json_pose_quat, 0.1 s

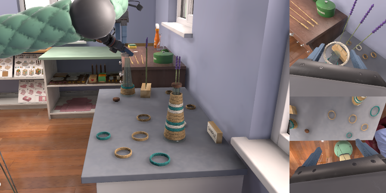R 740 -2 414, 0 0 -100, 0 -100 0, 110. L 876 424 271, 78 26 -57, 32 -95 0, 81. Base. Camera 462 -1205 574, 29 90 -33, 95 -31 0
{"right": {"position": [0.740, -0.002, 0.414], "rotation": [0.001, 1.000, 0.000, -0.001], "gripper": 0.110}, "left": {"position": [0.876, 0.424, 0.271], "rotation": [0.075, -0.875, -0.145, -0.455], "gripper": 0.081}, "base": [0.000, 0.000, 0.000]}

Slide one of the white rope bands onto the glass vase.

{"left": {"position": [0.877, 0.424, 0.256], "gripper": 0.072}}
